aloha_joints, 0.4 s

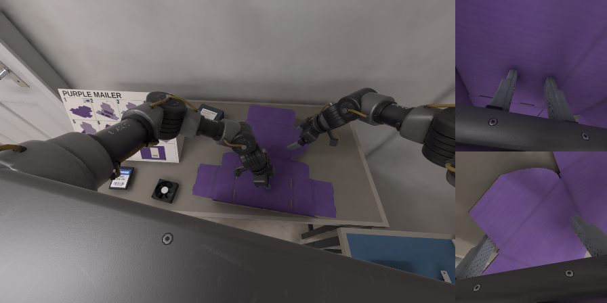R joints 75 22 -110 61 -41 12 62, 629 -157 881, 10 39 -91, -95 31 2, 110. L joints 61 4 -107 79 -40 -17 69, 432 -78 818, 3 -43 -90, 100 8 0, 39. Torso joints 871. Base. Camera 113 17 1550, 49 12 -86, 24 -97 0
[1.072, 0.072, -1.861, 1.387, -0.702, -0.304, 1.210, 0.36, 1.315, 0.376, -1.915, 1.073, -0.721, 0.215, 1.089, 1.00, 0.871, 0.000, 0.000, 0.000]

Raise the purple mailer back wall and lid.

[1.061, 0.062, -1.870, 1.349, -0.690, -0.292, 1.190, 0.36, 1.295, 0.298, -1.938, 0.911, -0.747, 0.303, 1.057, 1.00, 0.870, 0.000, 0.000, 0.000]
